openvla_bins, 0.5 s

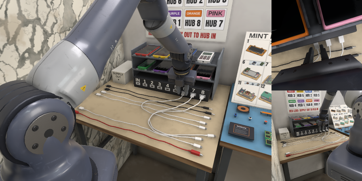R 217 6 836, 21 69 69, 87 19 -45, 24. Base. Camera 471, -7 -87 -49

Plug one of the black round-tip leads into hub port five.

85 109 105 125 79 100 60 128 128 128
